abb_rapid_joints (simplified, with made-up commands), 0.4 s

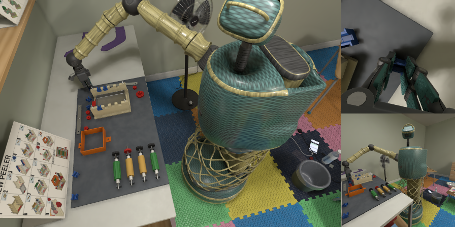R joints 123 40 22 80 -50 -57 -2, 836 -494 36, -1 1 -100, 23 -97 -1, 23. Torso joints 554. Base. Camera 434 568 1012, -9 -58 -81, -98 20 -4
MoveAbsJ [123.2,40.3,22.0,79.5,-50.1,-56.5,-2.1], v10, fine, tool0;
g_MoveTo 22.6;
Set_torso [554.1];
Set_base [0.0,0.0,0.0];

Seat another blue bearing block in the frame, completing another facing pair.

MoveAbsJ [126.9,40.5,22.0,80.4,-49.7,-59.5,-1.4], v150, fine, tool0;
g_MoveTo 11.8;
